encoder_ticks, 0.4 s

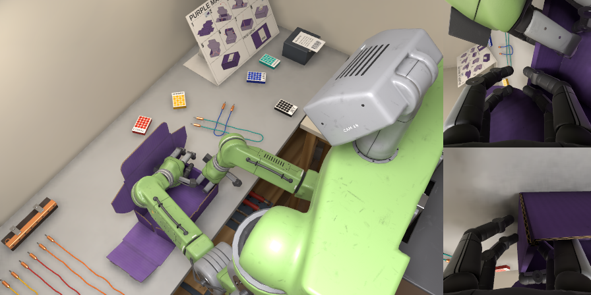R joints -8 -25 36 89 29 -92 -56, 472 -134 804, 38 8 -92, -4 100 7, 15, tips 18 -12 144, 18 19 144, -18 17 145, -18 -4 145. L joints -15 0 39 49 79 -81 -56, 539 -128 881, 15 -84 -52, -6 52 -85, 14, tips 18 17 147, 18 -14 147, -18 -14 147, -18 18 147. Torso joints 745. Base. Camera 1 453 2043, 33 -48 -81, -83 -56 0
1953,1759,2461,3057,2374,1003,1412,15,18,-12,144,18,19,144,-18,17,145,-18,-4,145,1875,2052,2490,2610,2951,1131,1409,14,18,17,147,18,-14,147,-18,-14,147,-18,18,147,745,0,0,2048

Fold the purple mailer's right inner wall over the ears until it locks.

1953,1761,2461,3055,2374,1002,1412,14,18,-12,144,18,18,144,-18,9,142,-18,5,141,1873,2055,2476,2602,2948,1141,1395,0,18,3,142,18,1,140,-18,2,140,-18,-1,140,744,0,0,2048
